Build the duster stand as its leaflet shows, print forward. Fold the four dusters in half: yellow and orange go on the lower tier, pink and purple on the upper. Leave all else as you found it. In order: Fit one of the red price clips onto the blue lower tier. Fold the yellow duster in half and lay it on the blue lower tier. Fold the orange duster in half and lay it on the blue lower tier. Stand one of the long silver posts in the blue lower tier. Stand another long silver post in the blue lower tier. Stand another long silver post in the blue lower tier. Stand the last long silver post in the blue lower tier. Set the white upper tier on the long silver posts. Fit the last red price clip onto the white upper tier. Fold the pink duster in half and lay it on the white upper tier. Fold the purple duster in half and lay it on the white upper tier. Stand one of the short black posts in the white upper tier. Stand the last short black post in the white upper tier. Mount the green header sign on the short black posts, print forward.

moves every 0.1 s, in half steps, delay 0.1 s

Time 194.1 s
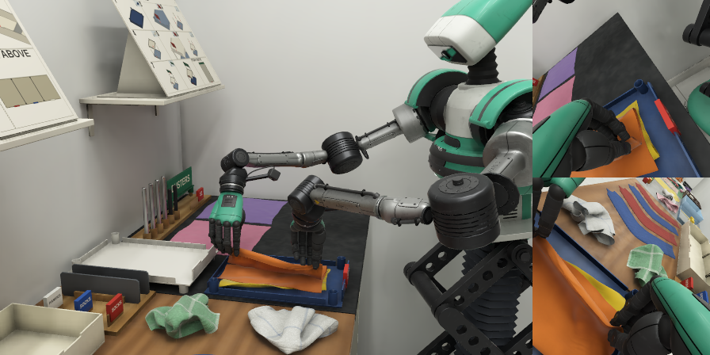C514 R480620551500600500487500401000t517536624i521550625m504545625r488547622l473549609e552573616 L526619531500600500488500401000t517450624i521436625m504441626r487444622l473442610e575560445

R496514491 L499518489
R498510493 L500514492
L501510496
R500502500 L501504498
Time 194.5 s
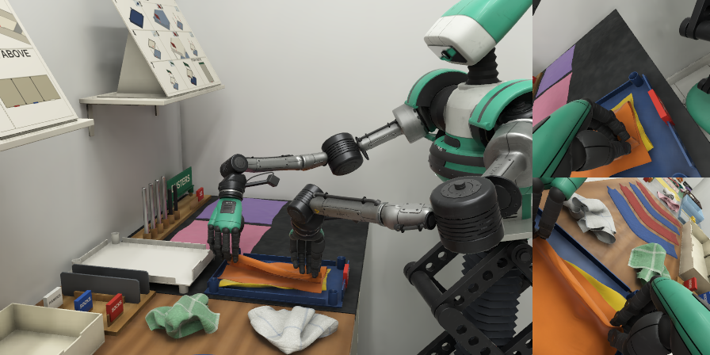C514 R479623549500600500487500401000t517536624i521550625m504545625r488547622l473549609e552573614 L525623528500600500488500401000t517450624i521436625m504441626r487444622l473442610e576561445

hold
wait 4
R501498502
hold
hold
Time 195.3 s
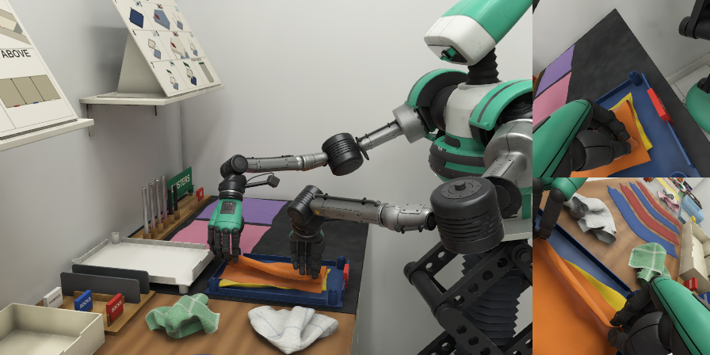C514 R479623550500600500486500401000t517536624i521550625m504545625r488547622l473549609e552573614 L525623528500600500488500401000t517450624i521436625m504441626r487444622l473442610e576561445

hold
R499500496 L501502498
R498502491 L501504496
R495502486 L499506496
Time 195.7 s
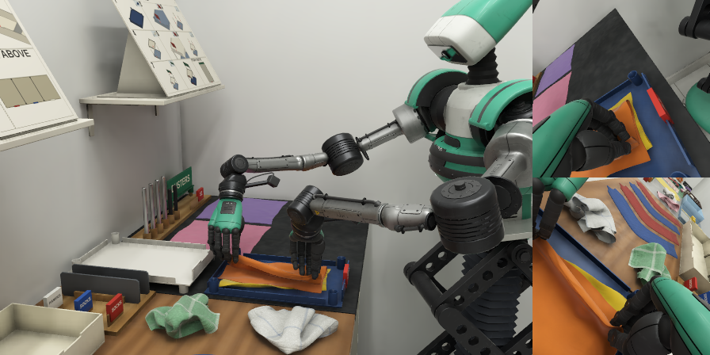C514 R479623549500600500486500401000t517536624i521550625m504545625r488547622l473549609e552573614 L525623528500600500488500401000t517450624i521436625m504441626r487444622l473442610e576561445

R496504484 L499508496
R496506484 L499510496
R497512487 L499512496
R498516493 L501514498
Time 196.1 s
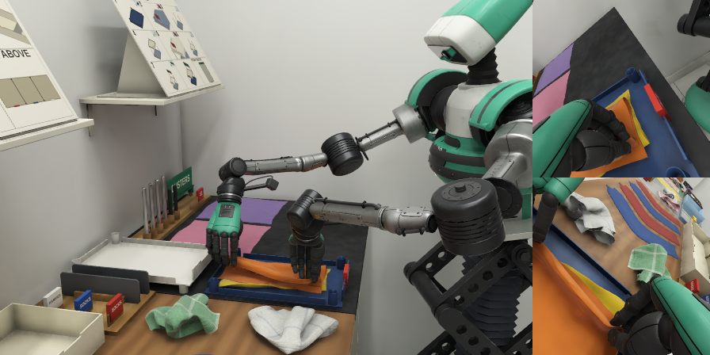C514 R479625546500600500486500401000t517536624i521550625m504545625r488547622l473549609e552573610 L525625527500600500488500401000t517450624i521436625m504441626r487444622l473442610e576562445

R501518498 L502516501
R501518504 L502514501
R501516504 L500510500
R500514506 L499508502
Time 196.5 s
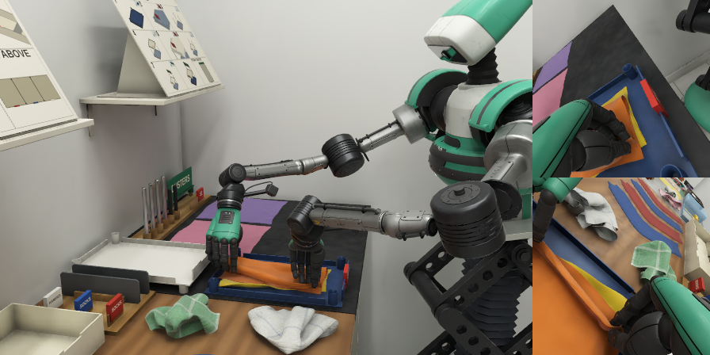C514 R479629546500600500486500401000t517536624i521550625m504545625r488547622l473549609e552573608 L525628527500600500488500401000t517450624i521436625m504441626r487444622l473442610e576563445

R501510504 L501506502
R501506504 L502504501
hold
hold
hold
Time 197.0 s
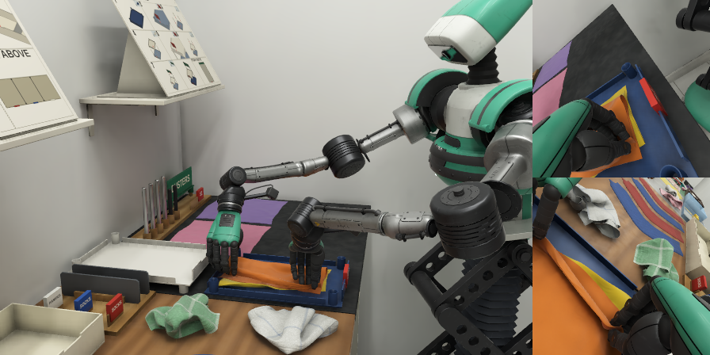C514 R479630547500600500486500401000t517536624i521550625m504545625r488547622l473549609e552574609 L525629527500600500488500401000t517450624i521436625m504441626r487444622l473442610e576564446

R501496504 L501498502
R502492507 L501492504
R503486511 L502482509
R503480513 L505474514
R504474518 L506468518
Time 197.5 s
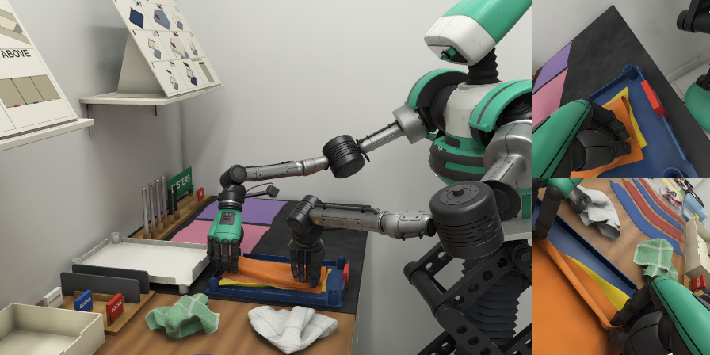C514 R479629548500600500486500401000t517536624i521550625m504545625r488547622l473549609e553574611 L525627528500600500488500401000t517450624i521436625m504441626r487444622l473442610e576563446

R506468522 L505464520
R507464527 L507458527
R508462531e501490535 L508454533e483480508
R508460533 L509456537
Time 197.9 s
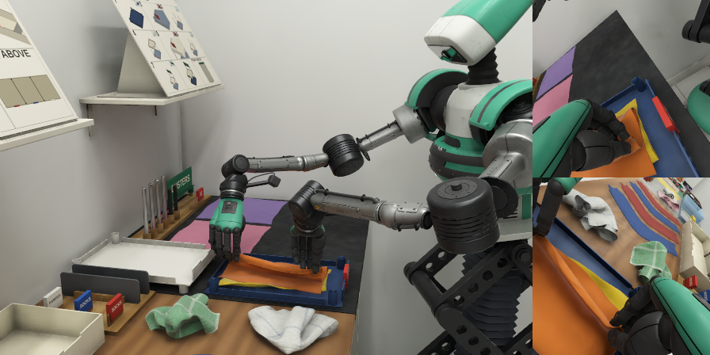C514 R480623552499600500486500401000t517536624i521550625m504545625r488547622l473549609e553574616 L526620532500600500489500401000t517450624i521436625m504441626r487444622l473442610e574561446

R509458536 L510458540
R511464538 L511464542
R510468540 L510466546
R508474539 L511474544
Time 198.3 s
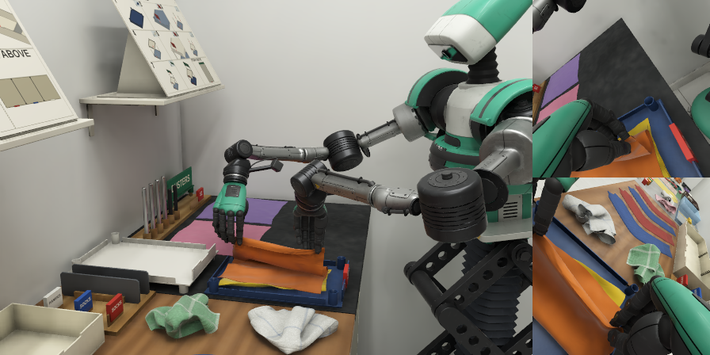C514 R482615560499600500486500401000t517536624i521550625m504545625r488547622l473549609e554573624 L528612541500600500488500401000t517450624i521436625m504441626r487444622l473442610e571558449

R509482536 L510482542
R507492529 L509492536
R505500522 L507498527
R503506513 L507502520
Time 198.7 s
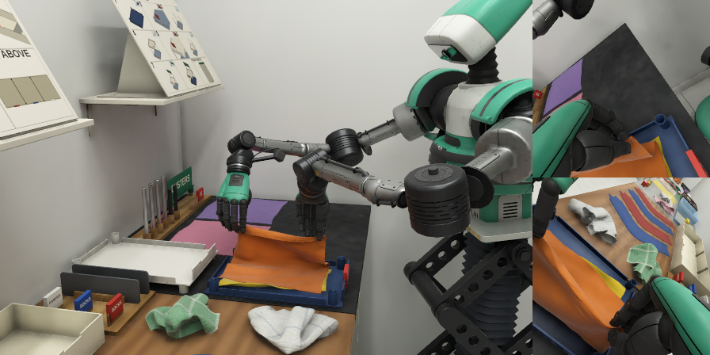C514 R483611567499600500486500401000t517536624i521550625m504545625r488547622l473549609e556573630 L530608549500600500489500401000t517450624i521436625m504441626r487444622l473442610e567558454

R504510507 L504504516
L502504509
R499502502
hold
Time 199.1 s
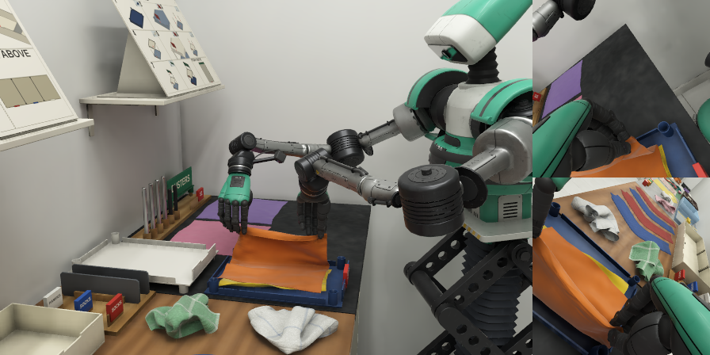C514 R484612569500600500487500401000t517536624i521550625m504545625r488547622l473549609e557573631 L531608553500600500488500401000t517450624i521436625m504441626r487444622l473442610e565559456

R500500500
hold
R502498501
Re497504503 L502498501e497498497
R500498500e494510507 Le493504496
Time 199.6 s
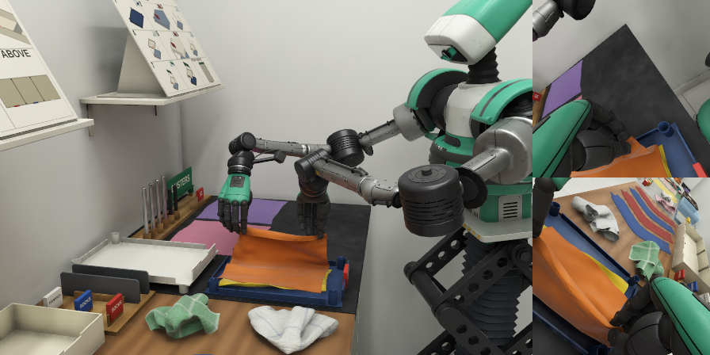C514 R484612569500600500487500401000t517536624i521550625m504545625r488547622l473549609e557573631 L531608553500600500488500401000t517450624i521436625m504441626r487444622l473442610e565559456

R500498500e492518508 L500498500e491514495
Re490524508 Le491520495
Re488528507 Le489522495
Re485532509 L500496500e487526494
